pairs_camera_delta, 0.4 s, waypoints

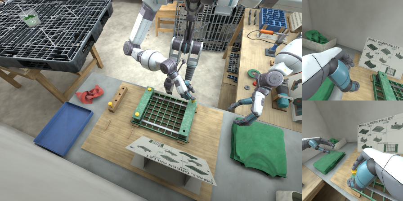R 278 -40 933, 77 41 49, -12 85 -52, 20, tips 21 30 153, 23 87 155, 9 55 93. L 469 81 790, -67 45 59, -11 -85 52, 60, tips 21 -18 153, 30 -98 155, 6 -99 155. Base. Camera 1726, -5 -53 -85

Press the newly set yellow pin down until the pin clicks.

R: position x=+1 y=+5 z=+10 rotation rx=+1.2 ry=-0.3 rz=+0.2 grip=+2 thumb thumb_x=+0 thumb_y=+0 thumb_z=+0 index index_x=-4 index_y=+4 index_z=+0 middle middle_x=+0 middle_y=+0 middle_z=-1 | L: position x=+0 y=+0 z=+0 grip=+1 thumb thumb_x=+0 thumb_y=+0 thumb_z=+0 index index_x=+0 index_y=+1 index_z=+0 middle middle_x=+0 middle_y=+0 middle_z=+0 | base forward=+0 left=+0 turn_left=+0.0
